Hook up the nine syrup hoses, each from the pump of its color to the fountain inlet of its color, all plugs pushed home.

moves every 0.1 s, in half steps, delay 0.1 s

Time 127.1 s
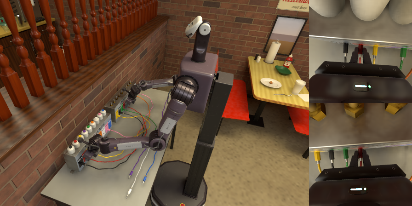C537 R447762587460590514531499595013e553693589 L402762449460590513532500595013e509698435

hold
R462492512500502510500 L465488512
R481496507499502506500 L485492507501500506500
R500500500496500503500 L504496499500500500500
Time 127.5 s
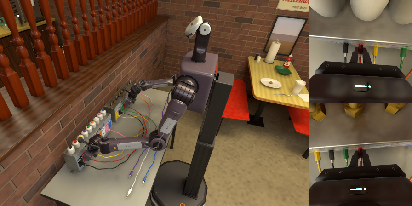C537 R447762587460590514531499595013e553693589 L402762449460590513532500595013e509698435

R506500499498500500500 L508498499
hold
hold
hold
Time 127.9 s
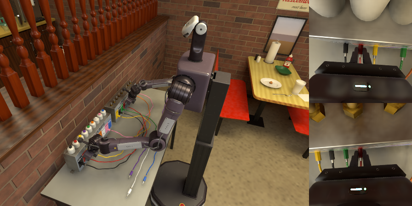C537 R447762587460591513531500595013e556693589 L402762449460591513532500595013e511699434

hold
R502500500 L502498500
R500498500500500500514 L500498500500500500514
hold
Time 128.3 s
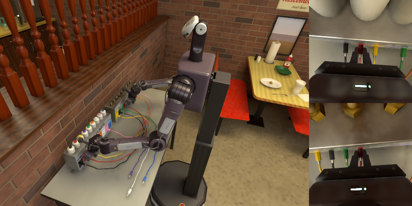C537 R447762587460591513531500595013e556693589 L402762449460590514532500595013e511699434

hold
hold
hold
hold
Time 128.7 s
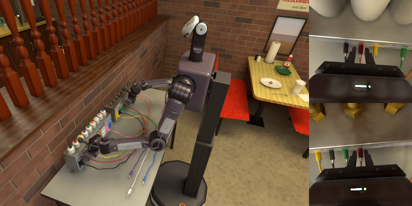C537 R447762587460591513531500595027e556693589 L402762449460590513532500595027e511699434

R506496501 L504496499
R518480501500504500500 L512484498500496500500
R535466504500512500500 L524472496500490500500
R557460513500522500500 L537464492500478500500
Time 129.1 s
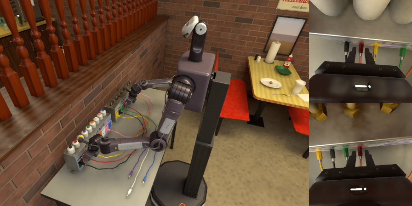C537 R449759587460591514534500594027e557694589 L403760448459591512529500596027e512700434

R573460526500530500500 L549462490500468500500
R583466537500536500500 L557464489500466500500
R586476543500538500500e565502501 L561470488500466500500
R587484548500536500500 L562478486500464500500
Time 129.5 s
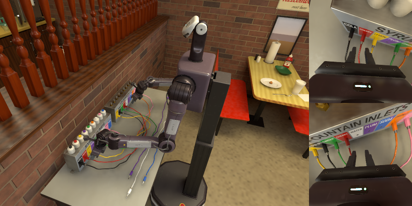C537 R465751593464591523555500584027e570696589 L414752446458591503507500600027e524703435

R587488550500536500500 L564484485500464500500
R587492550500536500500 L566488483500464500500
R587494550500536500500 L568492483500466500500
R588498552500536500500 L570496484500466500500
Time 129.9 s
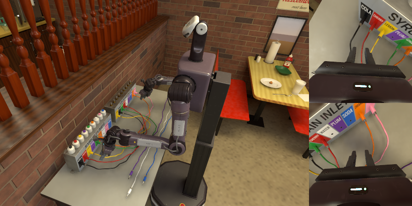C537 R484749604472591532575501566027e586695588 L428749442458590491479500598027e538702431

R586500553500536500500 L568498485500464500500
R584502553500536498500 L568502485500464500500
R584504553502536498500 L568504485500466500500
R584508555502536500500 L568508485500466500500
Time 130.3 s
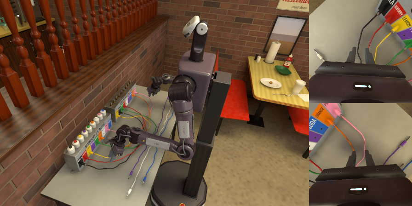C537 R503749616482591538591501542027e599694583 L443749439462590481454499589027e548698420

R584508555500536500500 L568510485500464500500
R584512553500536500500e532492483 L566512485500464498500
R584516555500538500500e528490487 L564516485500464498500
R582518557502536500500e524492484 L564522485500466500500
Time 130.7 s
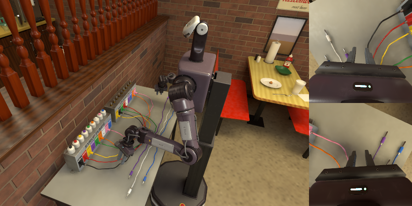C537 R522752628493591542599500516027e608692578 L458751436469591471431500573027e552691408

R580522554500536500500e517494483 L562526486500466500500
R575528548500536500500e508498489 L555530487500464500500
R564532542500536500500 L545534489500464500500
R543532529502536498500 L529532493500466500500
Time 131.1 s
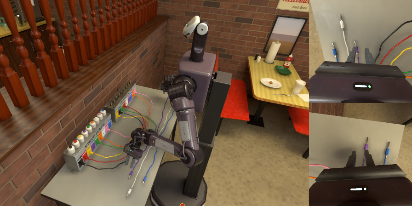C537 R539757640505591542599501488027e612690575 L471758433477590464414499552027e550685400

R525528516502534498500 L516526497500468498500
R511516506500520500500 L504516499500480498500
hold
hold
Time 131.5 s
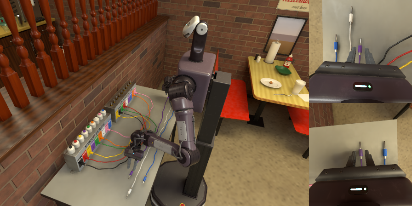C537 R544763643513591540595500469027e610692575 L473762432485590460406500535027e546687401

R502498498
L502498500
hold
R500512498 L500512500500498500500
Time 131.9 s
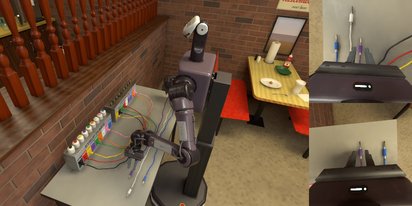C537 R544762643513591540595500469027e610692575 L473762432485591460406500535027e546687401

R499532496 L502534498
R499542496 L502542498500496502500
R500538498 L502538500500494502500
R502530498 L500530500
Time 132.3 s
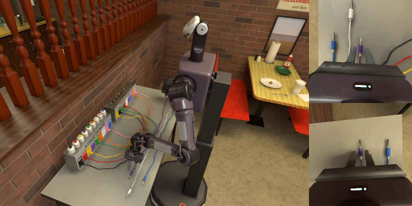C537 R543770643513591540595500469027e610691577 L473769432486590460405500532027e547689404

R502520498 L502522500
R502512498 L502512498
hold
R502500500
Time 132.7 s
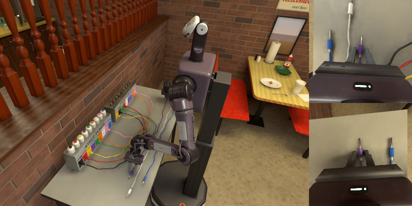C537 R543774643513591540595500469027e609691579 L473774432486590460405500531027e547691407

R502500500500502500473 L502500500500500500473
hold
R502500500500500500500
hold
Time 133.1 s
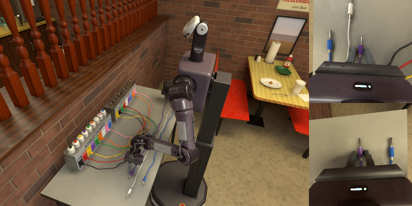C537 R543774643513591540595500468025e609691579 L473774432486590459405500531027e547691407

hold
hold
R500498500 L498498500
R496486499500496500500 L496488501502504500500
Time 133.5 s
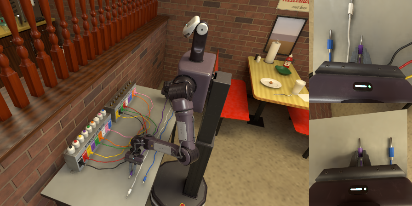C537 R543774643513591540595500469013e609691579 L473774432487590459405500531013e547691407

R488468498500488500500 L492476503502510500500
R477454494500478500500 L489464506500522500500
R467446487500470500500e511490504 L483454507500532500500
R454446479500464500500e505492507 L474452512500536500500
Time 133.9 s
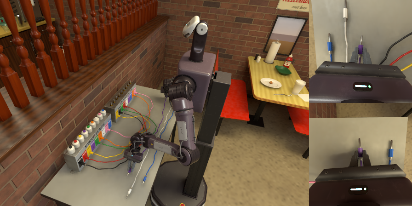C537 R539766642508591541598500480013e610691579 L471767434482591462410500543013e547690405

R443450473500464500500e497500505 L467452520500536500500
R436458466500464500500e489506506 L462456525500536500500
R435466462500464500500 L458462527500536500500
R435474460500464500500 L457468532500536502500
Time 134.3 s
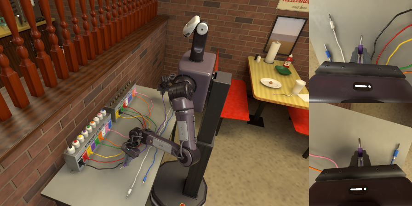C537 R526756636497591542600500508013e609690580 L463758438472591468425500566013e547688402

R434478458500464502500 L455472534500536502500
R434484456500464500500 L453478534500536500500
R432486455500464500500 L453484534500536500500
R432490455498464500500 L451490536500536500500
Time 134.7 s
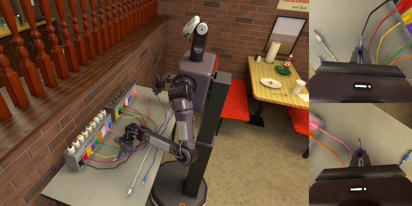C537 R511752627486590540594499535013e605691583 L453752446465591477446500584013e546691407

R432496457498464502500 L449494537502536500500
R430500457500464502500 L449498537502536500500
R432502457500464500500 L451502536500536502500e476522538
R432506457500464500500e451504520 L451508534500536502500e469518534
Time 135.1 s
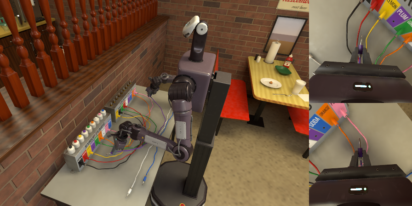C537 R495752617475590534580500560013e597692587 L441751455460591488471500596013e544697417

R430510457500464500500e449502523 L451512532500536500500e468518540
R431514461498464500500e446502519 L453518534500536500500e464516540
R431520465498464500500e445502513 L454522530500536500500e461512533
R436524470500464502500 L458526525502536500500
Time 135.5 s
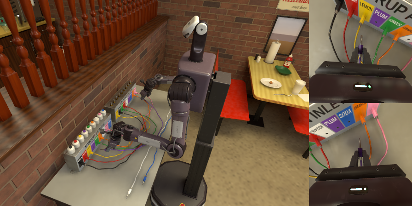C537 R480755609467591526561500579013e586693592 L430755462458591499499501600013e537701425

R444528479500464502500 L463528520502536502500
R460526488500464500500 L474524512500536502500
R477522496498466500500 L485518507500532500500
R492512499498478500500 L494508503500520500500
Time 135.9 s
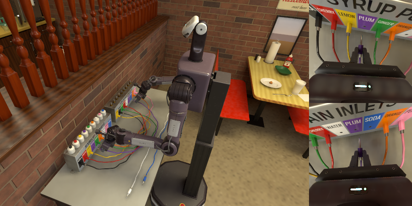C537 R468761605461591516537500593013e576693595 L423761466459591511526500597013e529702429

L500500500
hold
hold
hold
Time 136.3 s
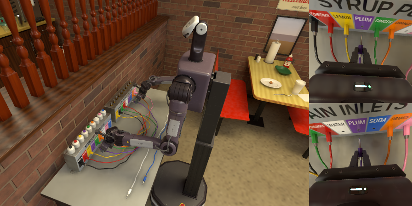C537 R468762605460591513531500595013e575692596 L422762467459590513531500595013e527702429

R500498500
L500498498
hold
hold
